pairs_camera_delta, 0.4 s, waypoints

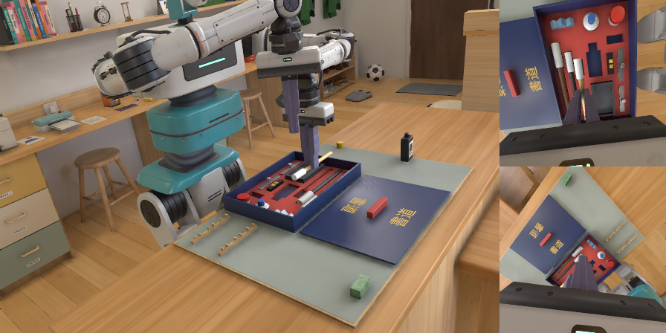R 98 -88 925, 13 91 40, -99 7 15, 0. L 167 -10 1126, 13 91 39, -75 -17 64, 9. Base. Camera 554, -14 -90 -41

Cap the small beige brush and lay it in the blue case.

R: position x=+0 y=+0 z=+0 | L: position x=+3 y=+32 z=+15 rotation rx=+1.0 ry=+0.3 rz=-0.6 grip=-9 | base forward=+0 left=+0 turn_left=+0.0
